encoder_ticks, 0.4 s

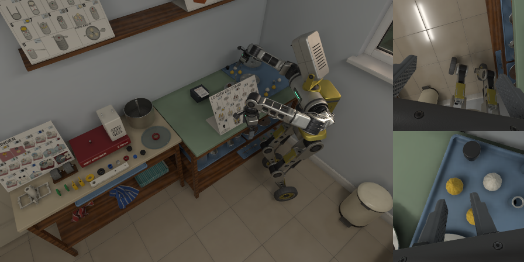R joints 107 41 113 75 -80 -60 86, 289 -731 901, 43 -23 -87, -49 -87 -1, 32. L joints 132 34 -118 74 -57 98 -146, 490 231 1166, 0 0 -100, 0 -100 0, 110. Torso joints 402. Base. Camera 839 1038 2154, -6 -64 -76, -99 12 -3
3263,2511,3331,2896,1133,1361,3031,32,3555,2439,710,2894,1399,3167,386,110,402,0,0,2048

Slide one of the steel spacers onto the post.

3202,2684,3407,2761,1220,1404,2992,32,3555,2438,710,2893,1398,3167,386,110,402,0,0,2048
